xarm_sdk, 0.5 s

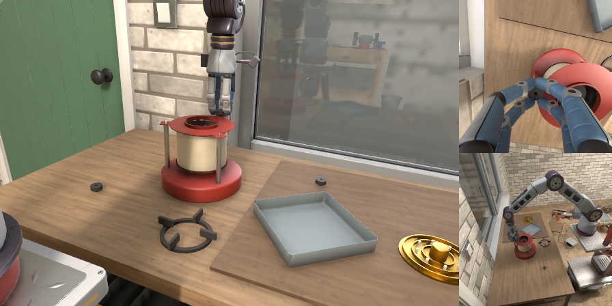R 871 -11 181, 0 0 -100, -98 -21 0, 0, tips 18 -7 146, 18 6 146, -18 10 146, -18 -9 146. Camera 119 -330 402, 86 33 -39, 38 -93 4
arm.set_servo_cartesian([870.8, -10.8, 180.9, -179.7, -0.1, -77.9])
arm.set_gripper_position(0)
arm.move_thumb(18.4, -6.6, 145.8)
arm.move_index(18.4, 6.5, 145.9)
arm.move_middle(-18.4, 9.9, 146.2)
arm.move_ring(-18.4, -9.0, 146.2)

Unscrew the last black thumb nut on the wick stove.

arm.set_servo_cartesian([870.8, -10.8, 180.9, -179.8, -0.1, -21.5])
arm.move_thumb(18.5, -2.0, 143.7)
arm.move_index(18.4, -3.4, 141.5)
arm.move_middle(-18.4, -0.7, 141.6)
arm.move_ring(-18.4, 2.0, 141.8)
